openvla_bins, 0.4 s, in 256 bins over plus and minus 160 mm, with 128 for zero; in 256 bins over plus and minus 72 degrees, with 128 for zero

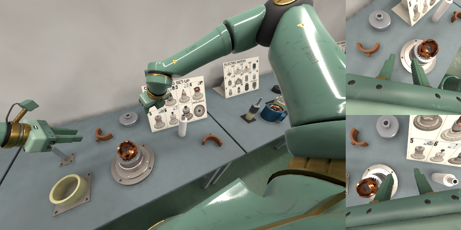R -95 -31 523, -27 41 87, 76 -47 45, 46. L -361 75 427, 41 17 90, 78 44 -44, 36. Base. Camera 617, 0 -72 -69

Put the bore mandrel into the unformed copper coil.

128 128 128 128 128 128 107 128 128 128 128 128 128 84 132 121 107
